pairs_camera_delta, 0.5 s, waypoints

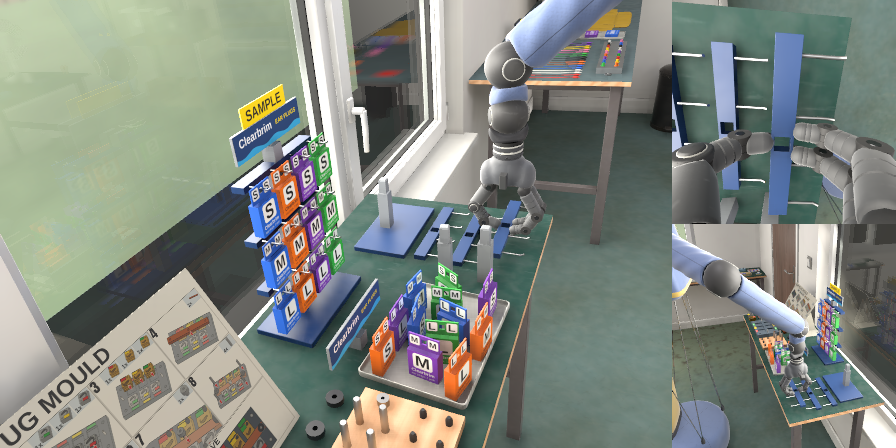R 378 11 1188, 14 86 48, 88 11 -46, 20, tips 0 -24 158, 15 19 160, -15 19 160. Base. Camera 692, -13 -86 -50

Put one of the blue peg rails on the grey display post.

position x=-163 y=-93 z=+24 rotation rx=-0.4 ry=+0.2 rz=-0.3 grip=-14 thumb thumb_x=+0 thumb_y=+12 thumb_z=-5 index index_x=+0 index_y=-10 index_z=-4 middle middle_x=+0 middle_y=-11 middle_z=-6
